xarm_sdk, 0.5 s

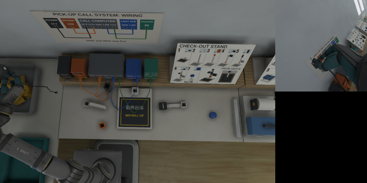R 479 272 635, 89 42 -18, 42 -91 0, 2, tips 13 28 104, 14 47 106, 5 38 53. Base. Camera 272 -198 1314, 22 0 -98, 2 -100 0
arm.set_servo_cartesian([478.9, 272.2, 635.0, 179.4, -79.8, 25.7])
arm.set_gripper_position(18)
arm.move_thumb(13.3, 28.2, 104.2)
arm.move_index(13.5, 47.5, 105.7)
arm.move_middle(5.4, 37.5, 53.3)
base.move(0.0, 0.0, 0.0)

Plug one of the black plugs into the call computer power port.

arm.set_gripper_position(3)
arm.move_thumb(13.8, 34.6, 102.3)
arm.move_index(14.6, 40.4, 103.5)
arm.move_middle(5.4, 37.5, 53.5)
base.move(0.0, 0.1, 0.0)
